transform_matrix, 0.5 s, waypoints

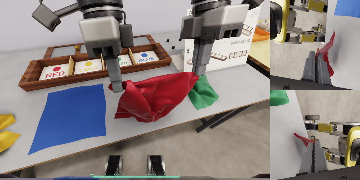R 319 -161 233, -40 -11 -91, -88 -23 42, 2. L 268 39 232, -41 -11 -91, 91 4 -41, 3. Base. Head 0 52. Camera 115 0 413, 62 0 -79, 0 -100 0
right matrix: 0.253 -0.879 -0.405 0.319 -0.967 -0.229 -0.107 -0.161 0.001 0.419 -0.908 0.233; gripper: 0.002
left matrix: -0.083 0.909 -0.408 0.268 0.993 0.042 -0.109 0.039 -0.082 -0.414 -0.906 0.232; gripper: 0.003
base: 0.000 0.000 0.000
head: 0.000 0.909

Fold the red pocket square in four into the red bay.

right matrix: 0.253 -0.887 -0.387 0.365 -0.968 -0.232 -0.099 -0.149 -0.002 0.400 -0.917 0.187; gripper: 0.001
left matrix: 0.021 0.922 -0.388 0.313 0.994 -0.063 -0.095 0.051 -0.111 -0.383 -0.917 0.187; gripper: 0.001
head: 0.003 0.908
